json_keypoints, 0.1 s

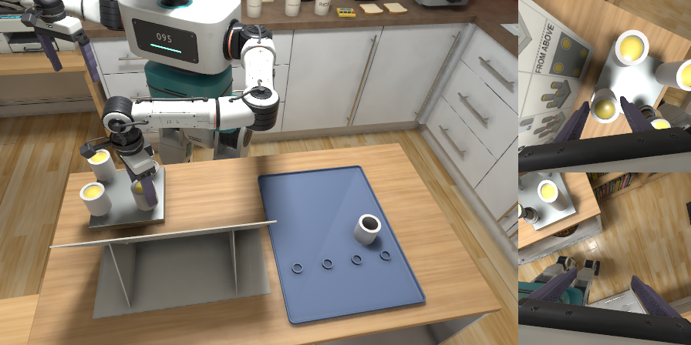R 259 -259 232, 0 0 -100, 0 -100 0, 128. L 501 108 108, 0 0 -100, -48 -88 0, 72. Base. Camera 928 560 837, -63 -20 -75, -35 93 5
{"right": {"points": [259.3, -259.4, 352.4, 259.3, -185.3, 232.5, 259.3, -333.3, 232.3]}, "left": {"points": [500.9, 108.1, 228.1, 479.2, 67.7, 108.1, 523.6, 148.4, 108.2]}, "base": [0.0, 0.0, 0.000]}

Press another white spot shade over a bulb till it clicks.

{"right": {"points": [259.4, -259.3, 352.1, 259.3, -185.2, 232.2, 259.3, -333.2, 232.1]}, "left": {"points": [500.8, 108.0, 228.6, 477.3, 64.4, 108.6, 525.0, 151.1, 108.6]}}
